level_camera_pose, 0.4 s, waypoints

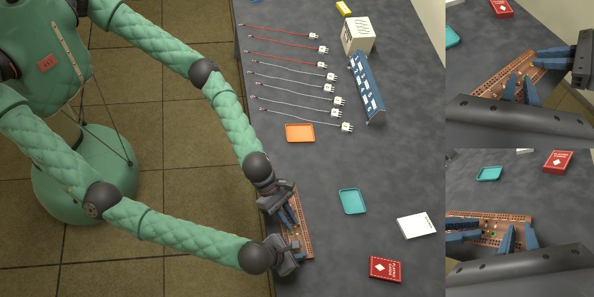R 236 1243 474, 70 64 33, 43 0 -90, 20. L 214 1229 561, 52 65 -55, -73 0 -68, 17. Camera 2075, 0 83 56, 100 -1 0
R559811369570564533543500410020 L554807390552565445427500432017

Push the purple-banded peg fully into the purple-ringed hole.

R559813369569565533543500410020 L555804390552565445427500432017
